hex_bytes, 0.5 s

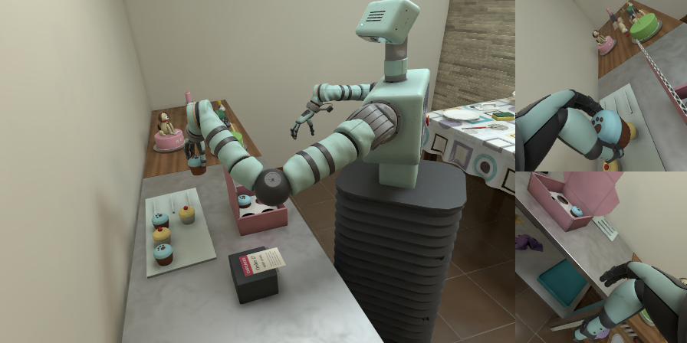R 162 561 1372, 0 100 -1, -96 0 -28, 76, tips 12 -5 105, 18 83 105, 4 83 105. L -231 439 926, 0 100 0, 65 0 -76, 52, tips 13 -7 104, 17 -71 106, 4 -71 105. Base. Camera 713, -4 47 88, 100 9 0

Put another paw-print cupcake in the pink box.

800800800800800800101800800800800800800800800800BFE88740A7FF7FD7B28C68017F17FF800800800800800800800800800
